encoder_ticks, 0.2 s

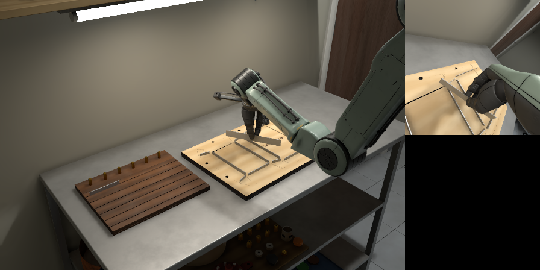R joints -4 14 94 -33 -92 56, 618 -68 86, -6 -2 -100, 51 -86 -1, 0, tips 19 47 148, 31 64 149, 8 64 150, -13 52 67. Torso joints 737. Camera -299 771 798, 71 -49 -50, -57 -82 -1
2004,2210,3119,1671,1000,2682,0,19,47,148,31,64,149,8,64,150,-13,52,67,737

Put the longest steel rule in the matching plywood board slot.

2073,2238,3076,1650,995,2712,0,20,56,145,30,59,148,8,59,147,-13,52,67,737
